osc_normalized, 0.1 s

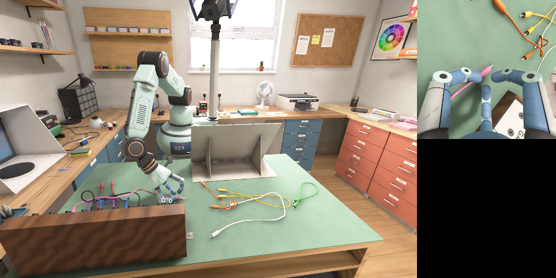R 515 -26 846, 4 56 -83, 89 36 29, 20, tips 0 -18 133, 16 9 132, -16 8 133. Base. Camera 1138 15 1339, -92 13 -38, 13 99 1

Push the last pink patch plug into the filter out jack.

[0.000, 0.006, -0.029, 0.000, 0.000, 0.000, 0.72, 0.000, 0.000, 0.000, 0.000, 0.000, 0.000, 0.000, 0.000, 0.000, 0.000, 0.000, 0.000]
